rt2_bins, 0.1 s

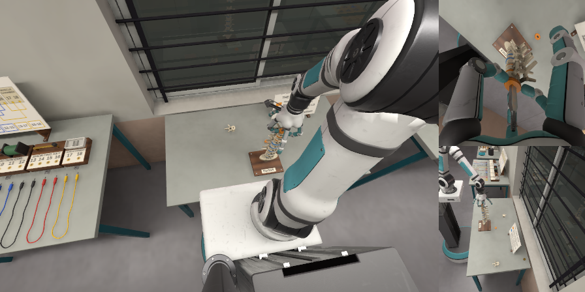R 383 -155 328, 0 0 -100, -11 -99 0, 32, tips 0 -23 132, 94 -30 143, 15 20 133, -14 19 133, -93 -30 143. Base. Camera 5 176 981, 47 -8 -88, -16 -99 0

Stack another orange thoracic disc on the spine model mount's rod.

0 128 128 130 128 128 128 201 128 127 128 128 128 128 128 128 128 128 128 128 128 128 128 128 128 128
